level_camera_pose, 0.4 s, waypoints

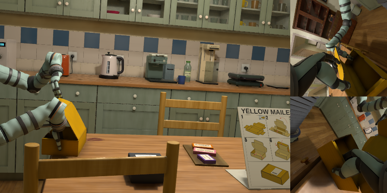R -310 425 1356, 19 98 5, -19 -1 98, 3, tips 15 33 104, 18 49 105, 4 48 104. L -369 247 1555, 38 92 -11, -7 15 99, 56, tips 13 -6 105, 19 -75 105, 3 -74 105. Base. Camera 460, 1 14 99, 100 -8 0
R422606589519598505481499598003t500500500i500500500m500500500 L408562639538592489493515599056t500500500i500500500m500500500 B500500500

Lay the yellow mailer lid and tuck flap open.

R422607589519598504481500598000t502527485i499480490m500492496 L411555641539591488491517598062t500503500i500497500m500497500
